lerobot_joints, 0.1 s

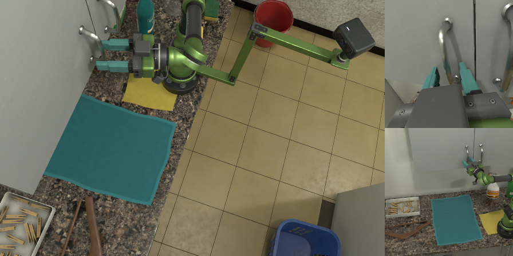R joints -12 -13 3 88 -121 104 43, 317 -132 629, 34 -94 0, -94 -34 0, 45. Camera 668 130 1374, -32 0 -95, -31 95 10
{"j1.pos": -12.3, "j2.pos": -12.5, "j3.pos": 3.4, "j4.pos": 87.9, "j5.pos": -120.7, "j6.pos": 103.7, "j7.pos": 42.7, "grip.pos": 48}

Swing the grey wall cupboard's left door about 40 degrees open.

{"j1.pos": -12.2, "j2.pos": -12.4, "j3.pos": 2.6, "j4.pos": 87.8, "j5.pos": -120.0, "j6.pos": 102.5, "j7.pos": 43.2, "grip.pos": 48}
